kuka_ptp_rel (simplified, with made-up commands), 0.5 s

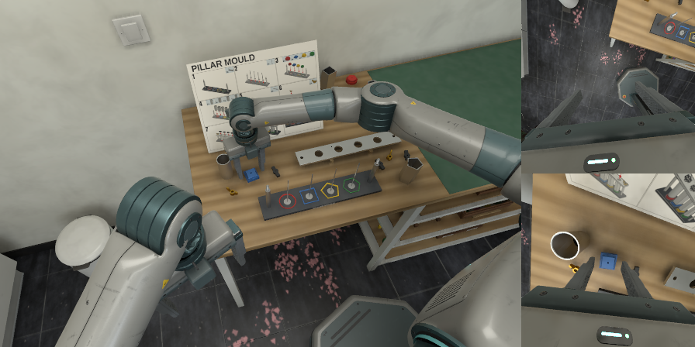R joints 82 0 -87 56 -99 88 -109, 714 55 34, 0 -1 -100, -26 -97 1, 64. L joints 112 68 -76 127 -61 112 -115, 402 359 330, 0 0 -100, 0 -100 0, 128. Torso joints 708. Base. Camera 206 358 897, 46 -31 -83, -61 -79 -5

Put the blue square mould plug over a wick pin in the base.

R: PTP_REL {A1 -0.75, A2 -0.22, A3 -0.40, A4 -0.59, A5 -0.38, A6 -0.82, A7 -0.27}
